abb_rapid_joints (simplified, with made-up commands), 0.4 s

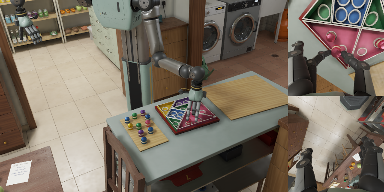R joints -28 135 26 108 -66 33 46, 490 -377 1253, 0 0 -100, 0 100 0, 126, tips 0 -75 145, 23 74 147, 0 74 147, -23 74 147. L joints 8 11 59 91 7 -102 -57, 317 639 910, 5 1 -100, -99 -16 -5, 25, tips 0 22 145, 23 -87 141, 0 -20 147, -23 -89 140. Torso joints 906. Base. Camera 1507 1041 1817, -72 -44 -54, -49 87 -6
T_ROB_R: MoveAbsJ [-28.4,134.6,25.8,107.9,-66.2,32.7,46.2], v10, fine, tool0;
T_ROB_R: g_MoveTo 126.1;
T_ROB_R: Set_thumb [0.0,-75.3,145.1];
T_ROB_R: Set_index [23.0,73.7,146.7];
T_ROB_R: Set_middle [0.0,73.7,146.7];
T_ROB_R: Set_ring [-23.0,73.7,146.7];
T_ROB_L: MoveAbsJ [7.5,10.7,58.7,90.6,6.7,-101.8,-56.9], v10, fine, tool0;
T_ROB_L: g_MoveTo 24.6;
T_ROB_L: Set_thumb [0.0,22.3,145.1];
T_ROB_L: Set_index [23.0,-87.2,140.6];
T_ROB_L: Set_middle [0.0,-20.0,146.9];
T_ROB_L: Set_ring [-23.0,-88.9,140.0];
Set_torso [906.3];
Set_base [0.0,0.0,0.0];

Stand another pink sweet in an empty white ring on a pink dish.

T_ROB_R: MoveAbsJ [-28.6,134.7,25.8,107.9,-66.1,32.6,46.3], v10, fine, tool0;
T_ROB_R: Set_middle [0.0,73.6,146.8];
T_ROB_R: Set_ring [-23.0,73.6,146.8];
T_ROB_L: MoveAbsJ [7.0,10.9,62.8,85.6,6.4,-96.8,-60.6], v150, fine, tool0;
T_ROB_L: g_MoveTo 10.0;
T_ROB_L: Set_thumb [0.0,16.6,143.2];
T_ROB_L: Set_index [23.0,-87.1,140.7];
T_ROB_L: Set_middle [0.0,-11.7,144.1];
T_ROB_L: Set_ring [-23.0,-93.6,136.2];
Set_torso [907.2];
Set_base [0.1,-0.2,0.0];
